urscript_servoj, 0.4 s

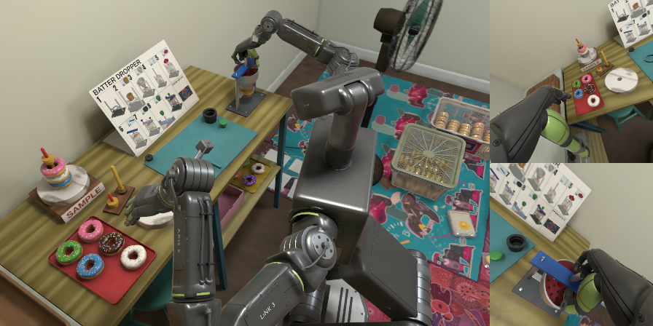R joints 74 89 -55 84 87 -75 6, 443 -578 975, -5 5 -100, 98 -18 -5, 23, tips 16 20 107, 17 72 108, 6 45 63, -10 43 57, -22 41 51. L joints 125 66 -75 123 96 -101 58, 374 254 1115, 0 0 -100, -100 0 0, 96, tips 15 12 123, 21 -106 124, 4 -106 125, -13 -107 122, -28 -104 102. Torso joints 317. Base. Camera 51 626 1791, 22 -64 -74, -95 -30 -1
servoj([1.2942, 1.5562, -0.9537, 1.4691, 1.5138, -1.3077, 0.0973]) # right
rq_move(193) # right
set_thumb([0.016, 0.020, 0.107]) # right
set_index([0.017, 0.072, 0.108]) # right
set_middle([0.006, 0.045, 0.063]) # right
set_ring([-0.010, 0.043, 0.057]) # right
set_little([-0.022, 0.041, 0.051]) # right
servoj([2.1781, 1.1534, -1.3161, 2.1508, 1.6737, -1.7610, 1.0061]) # left
rq_move(0) # left
set_thumb([0.015, 0.012, 0.123]) # left
set_index([0.021, -0.106, 0.124]) # left
set_middle([0.004, -0.106, 0.125]) # left
set_ring([-0.013, -0.107, 0.122]) # left
set_little([-0.028, -0.104, 0.102]) # left
set_torso([0.317])
set_base([0.000, 0.000, 0.0000])

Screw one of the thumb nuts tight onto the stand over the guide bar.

servoj([1.3386, 1.5261, -0.9104, 1.4423, 1.4884, -1.3924, 0.0898]) # right
rq_move(186) # right
set_thumb([0.016, 0.019, 0.106]) # right
set_index([0.016, 0.075, 0.107]) # right
set_middle([0.006, 0.043, 0.073]) # right
set_ring([-0.010, 0.041, 0.063]) # right
set_little([-0.022, 0.040, 0.057]) # right
set_base([0.000, 0.000, -0.0001])
